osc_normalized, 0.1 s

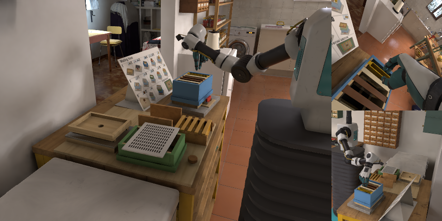R 485 -600 204, -2 2 -100, -1 -100 -2, 16, tips 15 33 123, 24 64 125, 6 63 124, -10 40 65, -22 39 59. Base. Camera 181 759 572, 31 -85 -42, -94 -34 1

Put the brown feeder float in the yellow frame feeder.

[0.002, 0.047, 0.019, 0.017, 0.009, 0.110, 0.58, 0.000, 0.000, 0.000, 0.000, 0.000, 0.000, 0.000, 0.000, 0.000, 0.000, 0.000, 0.000, 0.000, 0.000, 0.000, 0.000, 0.000, 0.000]
